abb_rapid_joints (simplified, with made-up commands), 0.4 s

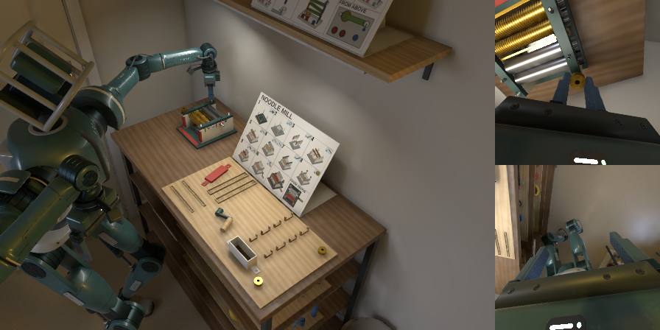R joints 129 70 -90 129 -55 109 -100, 281 -266 1114, -1 0 -100, -26 -97 0, 110. L joints 30 90 -28 58 -91 91 160, 314 715 931, 0 0 -100, -21 98 0, 26. Torso joints 361. Base. Camera 712 -801 1854, -11 75 -65, 99 15 0
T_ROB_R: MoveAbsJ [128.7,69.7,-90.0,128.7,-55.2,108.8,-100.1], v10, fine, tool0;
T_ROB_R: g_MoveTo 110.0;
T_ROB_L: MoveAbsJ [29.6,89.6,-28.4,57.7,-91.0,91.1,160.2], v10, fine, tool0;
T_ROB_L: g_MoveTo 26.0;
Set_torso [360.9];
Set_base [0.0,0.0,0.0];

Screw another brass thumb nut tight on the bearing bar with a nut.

T_ROB_L: MoveAbsJ [28.6,89.4,-29.2,57.5,-90.1,89.5,160.1], v30, fine, tool0;
T_ROB_L: g_MoveTo 0.0;
